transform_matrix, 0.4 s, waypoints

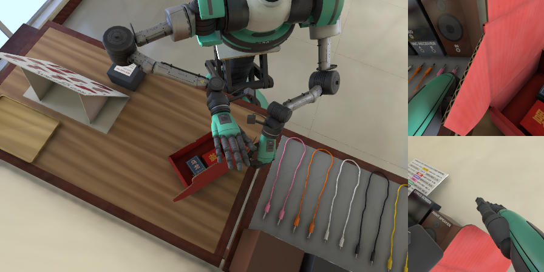R 565 -220 277, 81 1 -59, 59 -1 81, 28, tips 55 104 74, 26 141 100, 4 153 102, -17 144 97, -40 123 85. L 538 -136 85, -1 -41 -91, -100 4 0, 0, tips 15 -44 123, 22 -51 126, 4 -50 125, -13 -51 121, -28 -52 109. Base. Camera 720 -365 975, -32 9 -94, 19 98 3
right matrix: 0.000 0.591 0.807 0.565 1.000 -0.012 0.009 -0.220 0.015 0.807 -0.591 0.277; gripper: 0.028; thumb: 0.055 0.104 0.074; index: 0.026 0.141 0.100; middle: 0.004 0.153 0.102; ring: -0.017 0.144 0.097; little: -0.040 0.123 0.085
left matrix: -0.033 -0.999 -0.013 0.538 -0.909 0.035 -0.415 -0.136 0.415 -0.002 -0.910 0.085; gripper: 0.000; thumb: 0.015 -0.044 0.123; index: 0.022 -0.051 0.126; middle: 0.004 -0.050 0.125; ring: -0.013 -0.051 0.121; little: -0.028 -0.052 0.109
base: 0.000 0.000 0.000

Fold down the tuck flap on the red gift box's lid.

right matrix: 0.035 0.798 0.602 0.536 0.999 -0.027 -0.023 -0.216 -0.002 0.602 -0.798 0.300; index: 0.027 0.143 0.097; little: -0.040 0.122 0.086
left matrix: -0.033 -0.999 -0.012 0.537 -0.909 0.035 -0.415 -0.136 0.415 -0.003 -0.910 0.085; thumb: 0.017 -0.054 0.120; index: 0.020 -0.044 0.123; middle: 0.005 -0.047 0.124; little: -0.028 -0.053 0.109
